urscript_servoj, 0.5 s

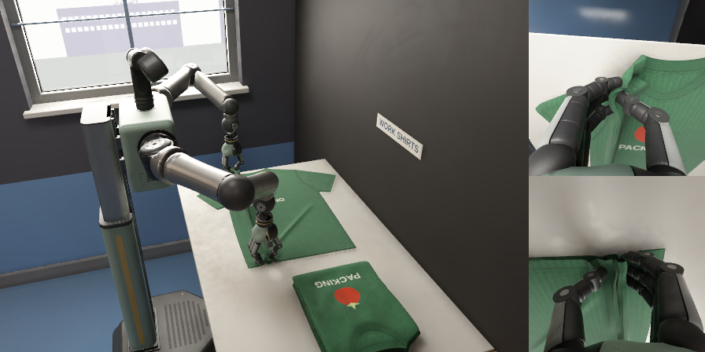R joints 100 63 -124 125 -67 -10 -31, 386 -314 819, 0 -1 -100, -100 0 0, 27, tips 0 -24 145, 23 22 146, 0 21 146, -23 22 146. L joints 105 58 -121 127 -71 -4 -25, 400 284 860, -1 1 -100, 100 -1 -1, 2, tips 0 7 142, 23 -2 143, 0 -13 147, -23 -4 144. Torso joints 712. Base. Camera 60 -1543 1874, 23 84 -49, 96 -27 -2
servoj([1.7539, 1.1012, -2.1604, 2.1827, -1.1759, -0.1721, -0.5490]) # right
rq_move(200) # right
set_thumb([0.000, -0.024, 0.145]) # right
set_index([0.023, 0.022, 0.146]) # right
set_middle([0.000, 0.021, 0.146]) # right
set_ring([-0.023, 0.022, 0.146]) # right
servoj([1.8346, 1.0139, -2.1070, 2.2155, -1.2453, -0.0711, -0.4308]) # left
rq_move(252) # left
set_thumb([0.000, 0.007, 0.142]) # left
set_index([0.023, -0.002, 0.143]) # left
set_middle([0.000, -0.013, 0.147]) # left
set_ring([-0.023, -0.004, 0.144]) # left
set_torso([0.712])
set_base([0.000, 0.000, 0.0000])

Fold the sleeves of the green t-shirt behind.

servoj([1.7483, 1.1007, -2.1634, 2.1810, -1.1708, -0.1781, -0.5511]) # right
rq_move(255) # right
set_thumb([0.000, -0.001, 0.137]) # right
set_index([0.023, 0.009, 0.143]) # right
set_middle([0.000, 0.009, 0.143]) # right
set_ring([-0.023, 0.009, 0.143]) # right
rq_move(255) # left
set_thumb([0.000, -0.010, 0.132]) # left
set_index([0.023, 0.001, 0.141]) # left
set_middle([0.000, 0.003, 0.141]) # left
set_ring([-0.023, 0.002, 0.141]) # left
set_base([0.000, 0.000, 0.0003])
